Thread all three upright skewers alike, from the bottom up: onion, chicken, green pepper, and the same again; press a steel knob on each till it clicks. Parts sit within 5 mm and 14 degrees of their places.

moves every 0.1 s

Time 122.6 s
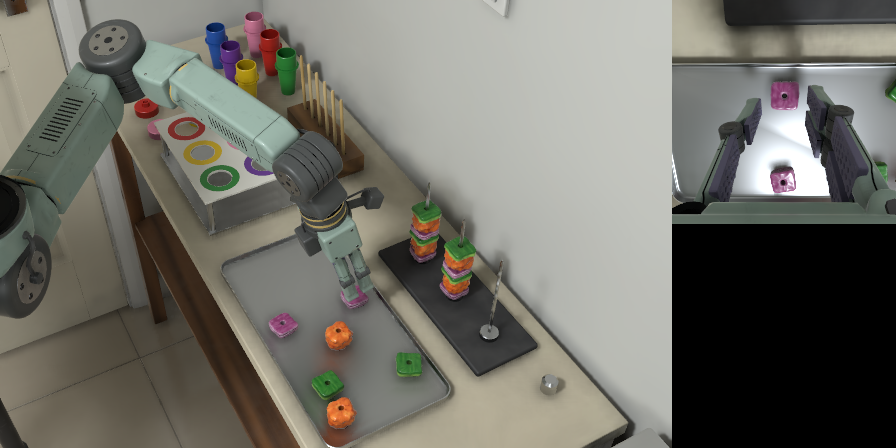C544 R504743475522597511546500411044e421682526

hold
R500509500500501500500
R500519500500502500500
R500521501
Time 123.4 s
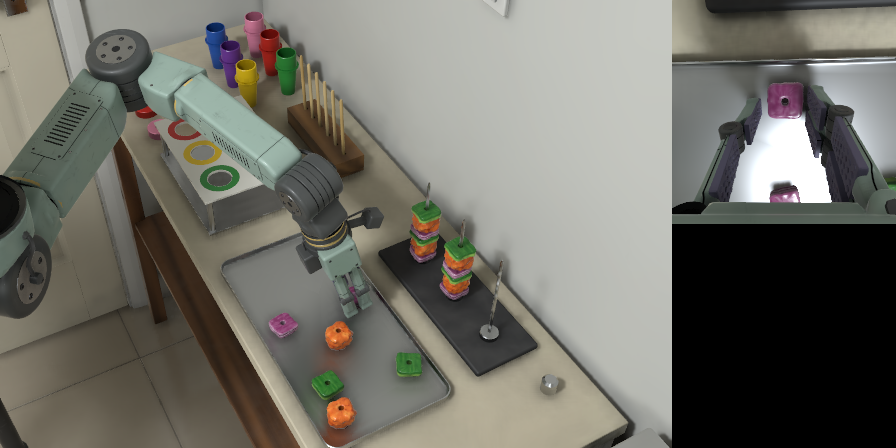C544 R504753475522597511544500410044e422686526

hold
R500500500
hold
R500500500500500500487
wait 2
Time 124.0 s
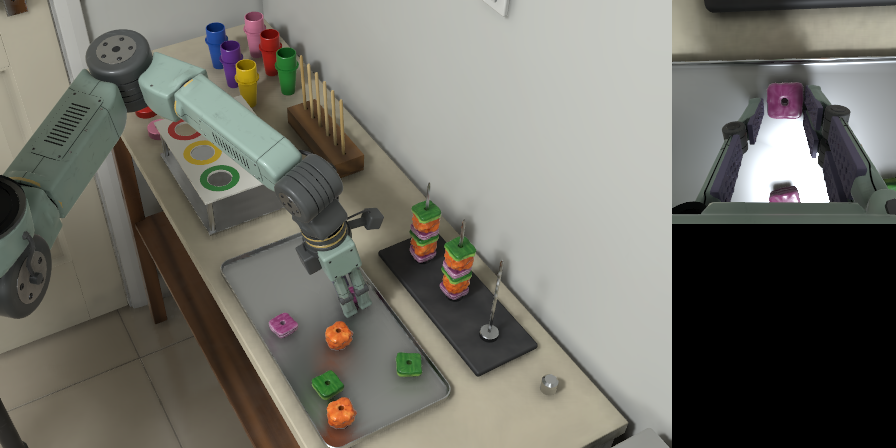C544 R504753475522597511544500410036e422686526

hold
hold
hold
R500497500
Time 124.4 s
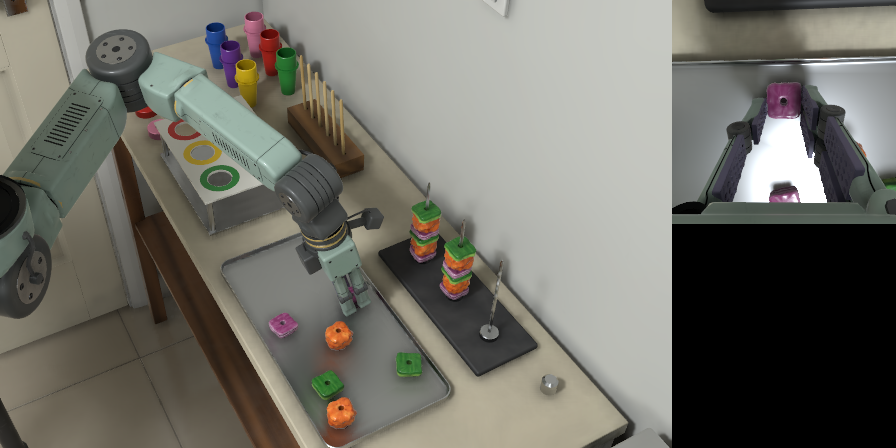C544 R504753475522597511544500410034e422686526

R502482499
R505466498
R516460492
R527463486500499500500
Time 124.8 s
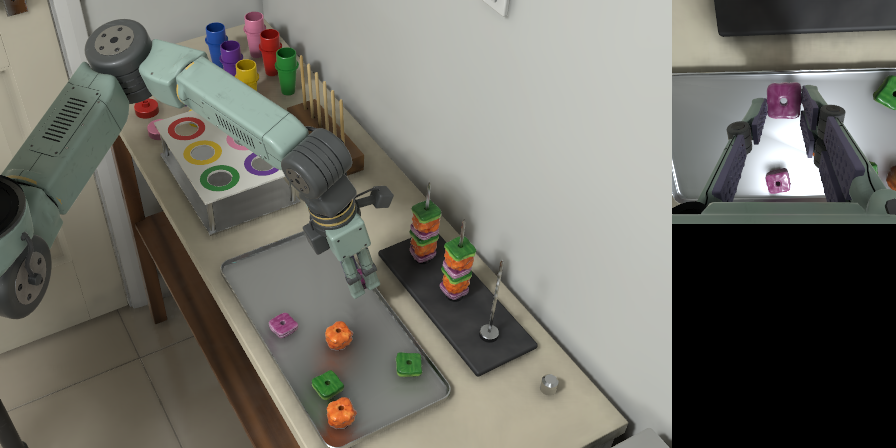C544 R509739473522597511544500410034e424681524

R534468482
R536470481500499500500
R537471480500499500500
R538471480500499500500
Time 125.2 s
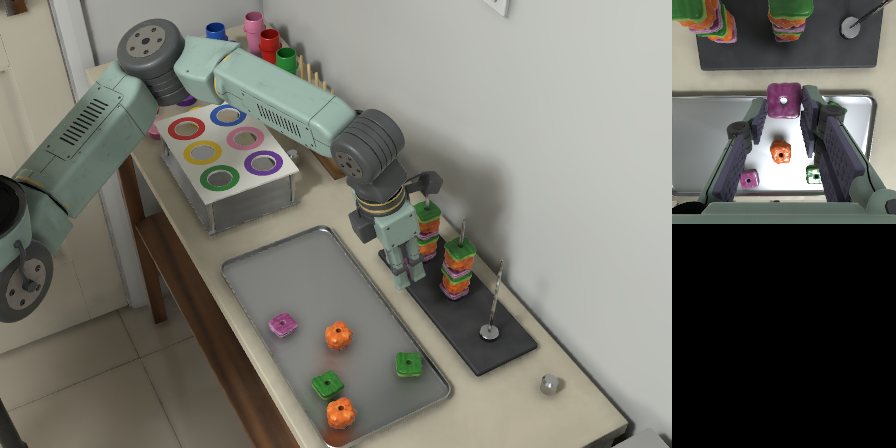C544 R525726464521597511545500411034e439675514

R538472480500498499500
R538471480
R538471480
R536472481500499499500
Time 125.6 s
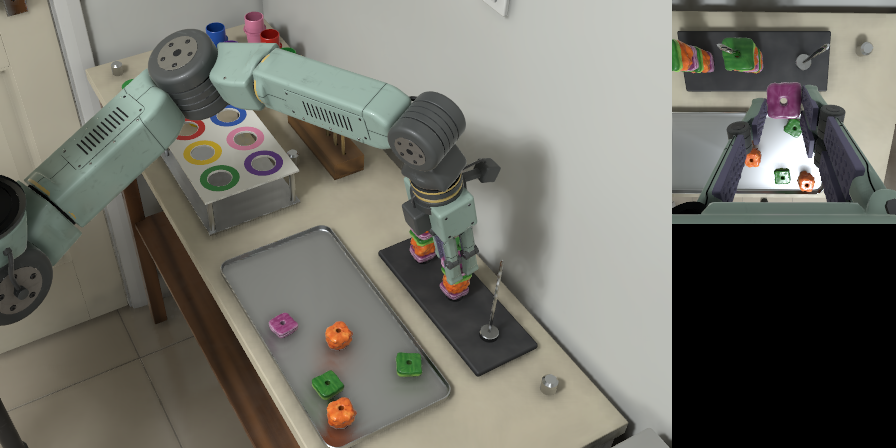C544 R539715457521597511547500412034e452670500

R529478485
R522484489
R512492495
hold
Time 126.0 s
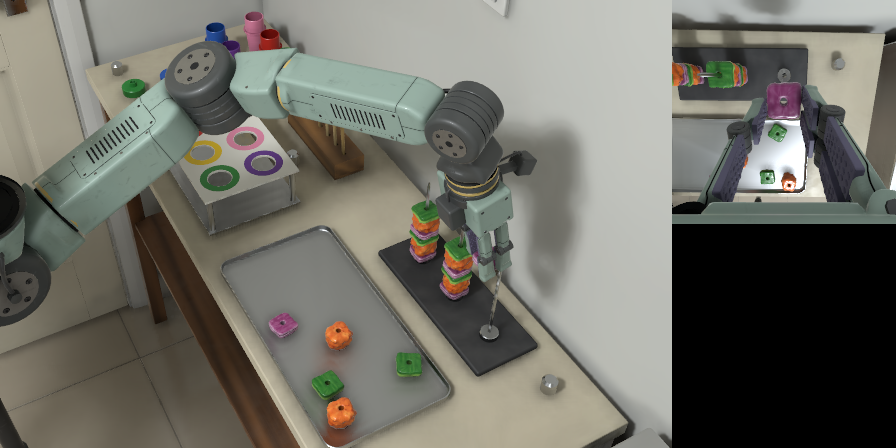C544 R548708452521597511547500412034e459668490

R500500501
hold
R501500501
R508500504
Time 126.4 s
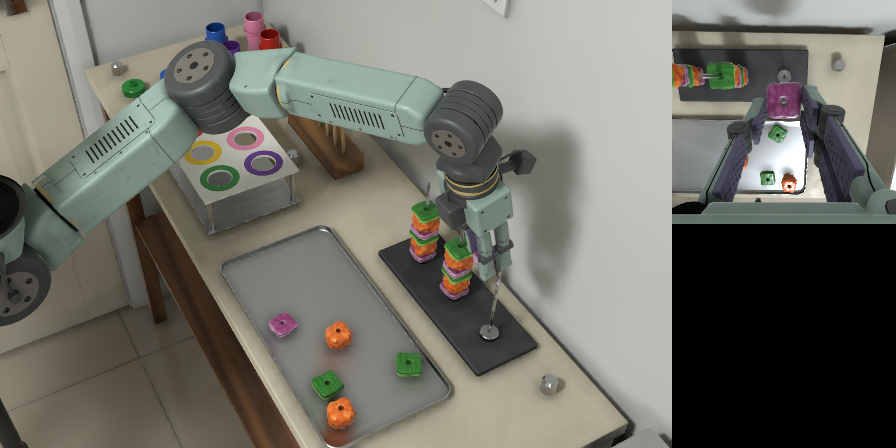C544 R548708452522597511547500412034e459668490

R515501508
R514502507
R509502504
R504503502
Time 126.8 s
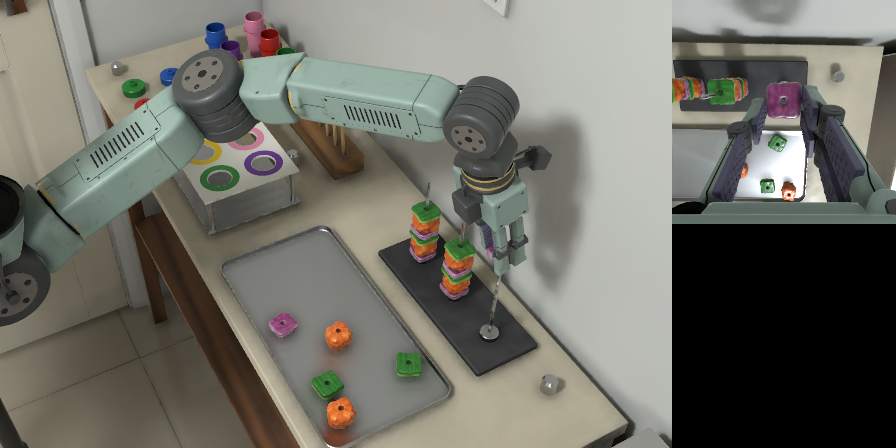C544 R554709455521597511547500412034e462670487

R501505501
R500508500
R500511500
R500519500
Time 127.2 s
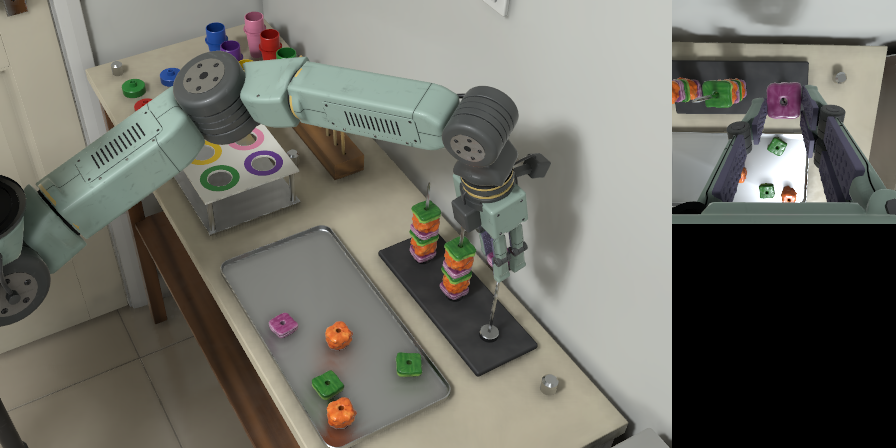C544 R554713455522597511547500412034e462671488

R500528501
R500539501
R500546501
R500551500
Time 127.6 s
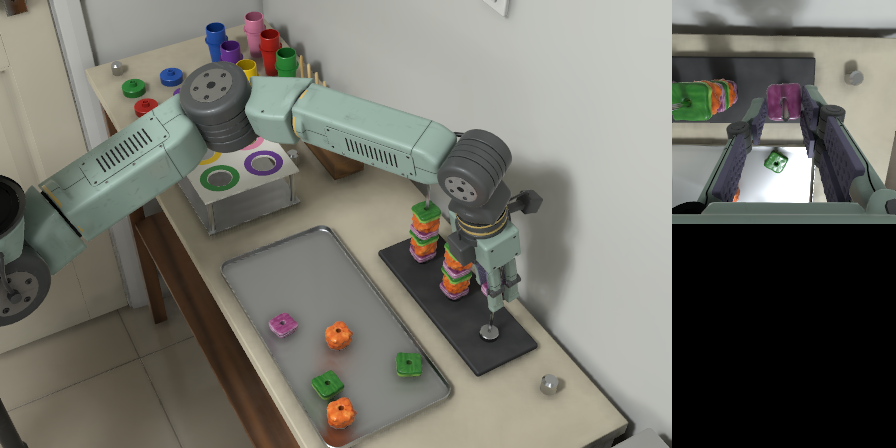C544 R554730455522597511547500412034e462678492

R500550500
R500542500
R500533500
R500519500
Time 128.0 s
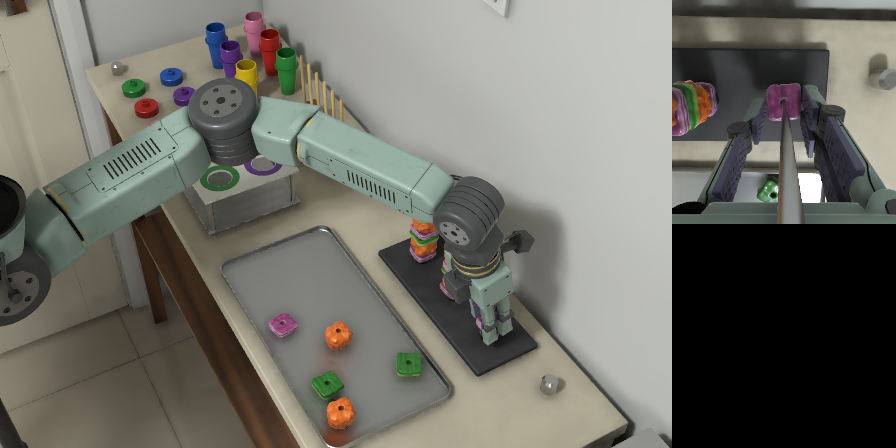C544 R554747455522597511547500412034e463686494

R499509500
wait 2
R500500501
hold
R500500500500500501510
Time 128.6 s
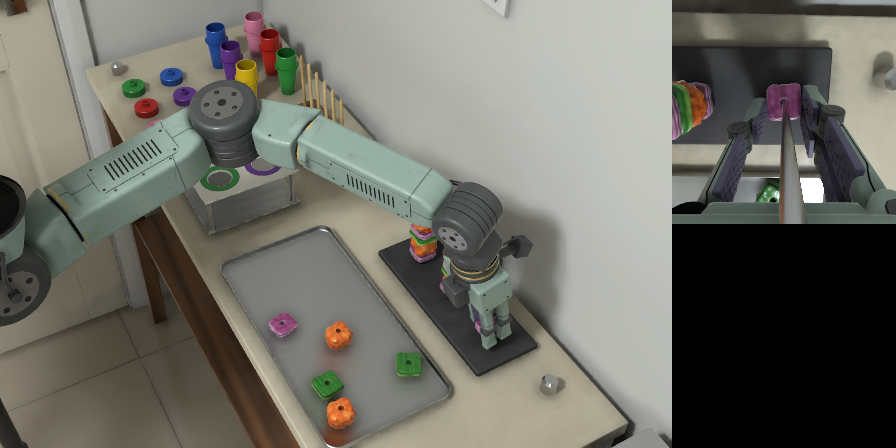C544 R554748455522597511547499412034e463687495

hold
hold
R500500500
R499497500
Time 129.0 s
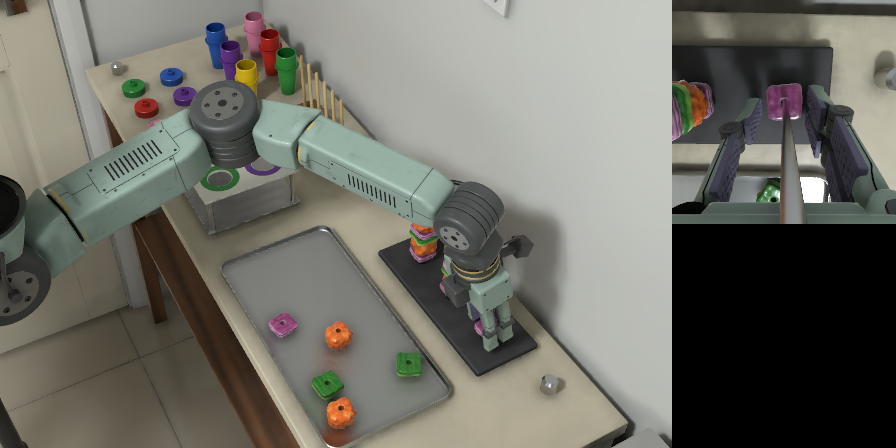C544 R554748455521597511547500412044e463687494

R496482498
R491468495
R476471487e490486508
R462483479
